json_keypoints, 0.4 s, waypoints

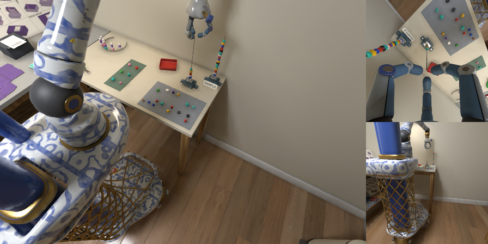R 592 -140 1059, 0 0 -100, -36 93 0, 19, tips 0 -18 132, 15 9 132, -15 9 132. Base. Camera -61 -405 1479, 50 21 -84, 47 -88 6
{"arm": {"points": [591.5, -139.1, 1178.9, 598.7, -157.7, 1059.0, 584.7, -121.3, 1058.8], "thumb": [0.0, -17.7, 131.9], "index": [15.3, 8.6, 131.9], "middle": [-15.0, 8.7, 132.1]}, "base": [0.0, 0.0, 0.000]}

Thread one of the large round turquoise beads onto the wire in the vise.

{"arm": {"points": [549.9, -140.3, 1177.2, 555.6, -160.1, 1057.3, 545.2, -121.4, 1057.2], "thumb": [0.0, -17.4, 131.6], "index": [15.8, 9.0, 132.5], "middle": [-15.5, 8.8, 132.6]}, "base": [-0.1, 0.0, 0.000]}
